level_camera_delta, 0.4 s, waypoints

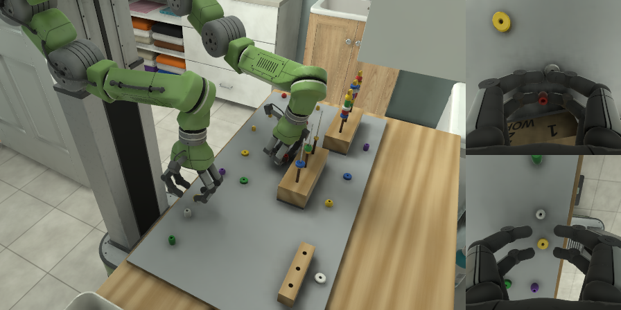R -96 601 568, -7 98 -18, -93 0 36, 27, tips 18 -22 130, 18 22 131, -18 22 130, -18 -21 130. L 132 632 748, -17 97 15, 67 0 74, 2, tips 18 11 128, 18 -7 128, -18 -14 130, -18 13 131. Base. Camera 649, 0 64 77, 100 0 0

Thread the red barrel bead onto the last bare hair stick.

R500500500500500500501t500500500i500500500m500500500r500500500 L500496500500500500509t500503502i500494503m500501501r500500501 B500500500
